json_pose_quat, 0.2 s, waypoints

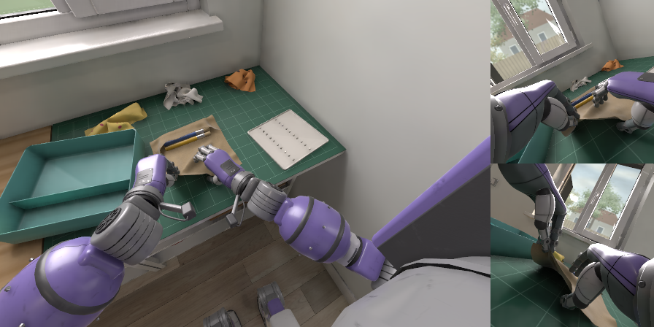R 464 -34 39, 58 35 -73, 72 19 66, 50, tips 15 14 124, 21 79 125, 4 79 125, -13 80 122. L 451 44 82, 39 -20 -90, -91 5 -41, 0, tips 13 -43 124, 22 -50 126, 5 -51 125, -13 -47 122. Base. Head -23 56. Camera 152 -28 500, 51 -22 -83, -40 -92 0
{"right": {"position": [0.464, -0.034, 0.039], "rotation": [0.144, 0.540, 0.758, 0.335], "gripper": 0.050, "thumb": [0.015, 0.014, 0.124], "index": [0.021, 0.079, 0.125], "middle": [0.004, 0.079, 0.125], "ring": [-0.013, 0.080, 0.122]}, "left": {"position": [0.451, 0.044, 0.082], "rotation": [0.079, -0.657, 0.720, -0.210], "gripper": 0.000, "thumb": [0.013, -0.043, 0.124], "index": [0.022, -0.050, 0.126], "middle": [0.005, -0.051, 0.125], "ring": [-0.013, -0.047, 0.122]}, "base": [0.000, 0.000, 0.000], "head": [-0.409, 0.983]}

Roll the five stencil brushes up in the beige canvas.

{"right": {"position": [0.477, -0.034, 0.037], "rotation": [0.144, 0.540, 0.758, 0.336]}, "left": {"thumb": [0.020, -0.076, 0.106], "index": [0.018, -0.030, 0.116], "middle": [0.005, -0.042, 0.120]}}
